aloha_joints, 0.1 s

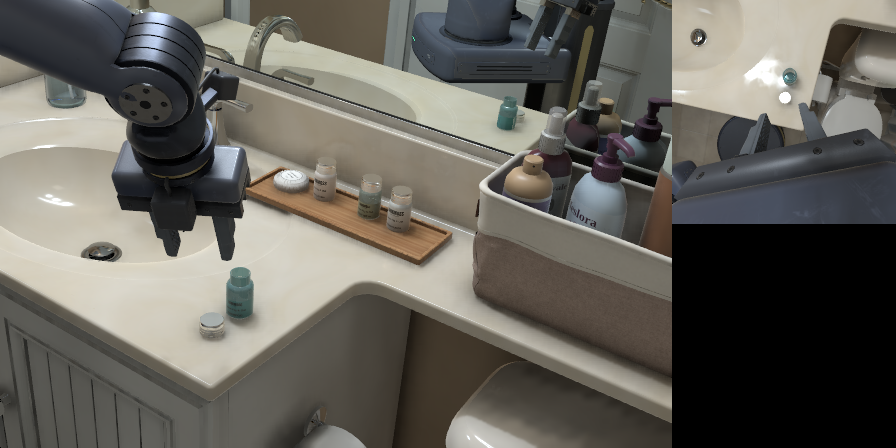R joints 92 28 86 24 59 93, 120 -474 128, 35 -16 -92, -29 -95 6, 44. Torso joints 491. Camera -612 -444 578, 85 -19 -50, -18 -98 7
[1.610, 0.491, 1.507, 0.426, 1.028, 1.616, 0.40, 0.491]

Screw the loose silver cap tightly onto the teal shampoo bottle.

[1.470, 0.609, 1.367, 0.127, 1.147, 1.969, 0.40, 0.491]
